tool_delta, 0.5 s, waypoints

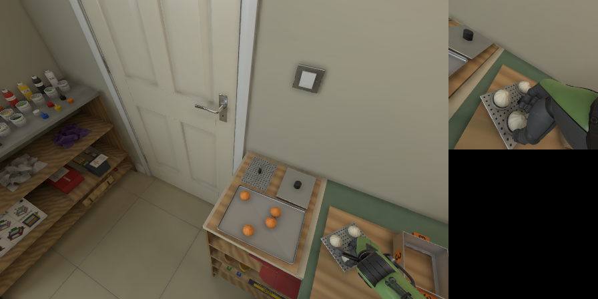R 424 778 226, 0 100 0, 65 0 76, 41, tips 15 19 125, 24 75 125, 6 75 125, -10 40 66. Base. Camera 822, 0 74 67, 100 0 0

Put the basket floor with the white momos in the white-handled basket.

R500500466499501520499t500500500i500500500m500500500r500500500 B500500500
